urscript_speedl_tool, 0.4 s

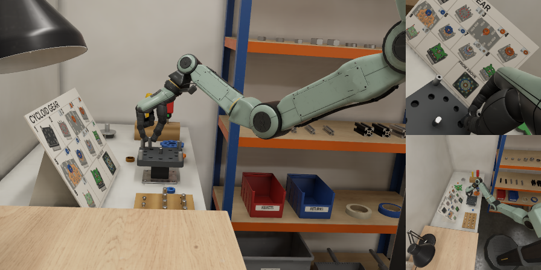R -147 363 1289, -1 100 -1, -97 -1 -24, 0, tips 20 45 148, 21 70 149, 8 54 76, -14 52 67. Base. Camera 487, 2 26 97, 100 -7 0

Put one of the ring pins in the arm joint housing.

speedl(in_tool([0.001, -0.017, 0.009, -0.22, 0.03, 0.00]), a=5)
rq_move(255)
set_thumb([0.000, 0.000, 0.000])
set_index([0.000, 0.000, 0.000])
set_middle([0.000, 0.000, 0.000])
set_ring([0.000, 0.000, 0.000])
set_base([0.000, 0.000, 0.000])
